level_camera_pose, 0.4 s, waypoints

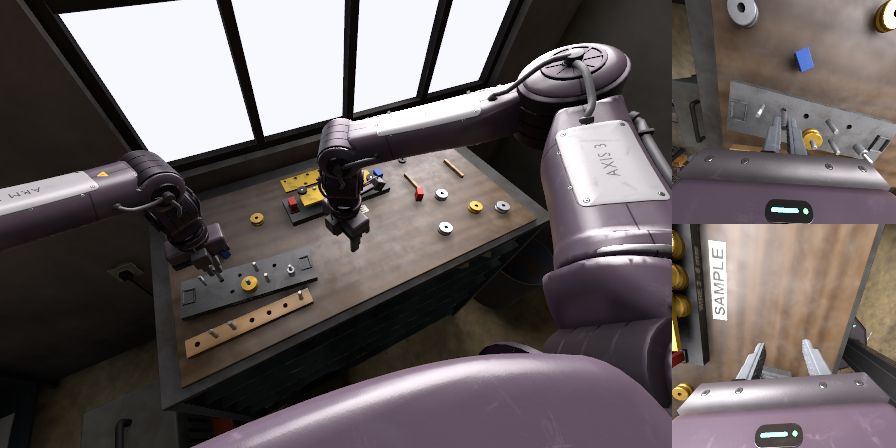R 27 554 384, 6 100 5, 62 0 -79, 52. L -287 567 307, 0 100 -1, 88 0 48, 8. Base. Camera 659, 0 79 61, 100 0 0
R507638346506600505562500421052 L428642327500600499588500548008 B500500500

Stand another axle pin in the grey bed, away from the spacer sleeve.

R506638346507600505562500421052 L428642327500600500588500548000
